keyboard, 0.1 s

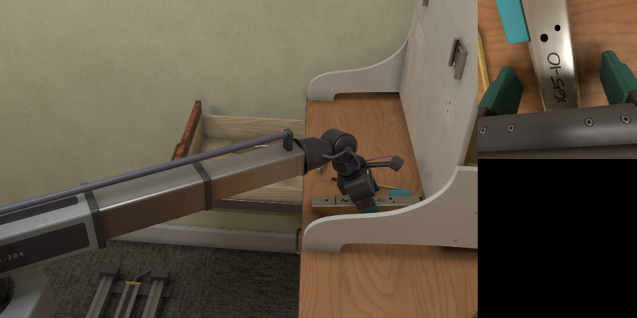R 309 850 1015, 51 86 -6, -12 0 -99, 94. Camera 1051, -1 58 82, 100 1 0

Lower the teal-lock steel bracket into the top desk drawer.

> x40
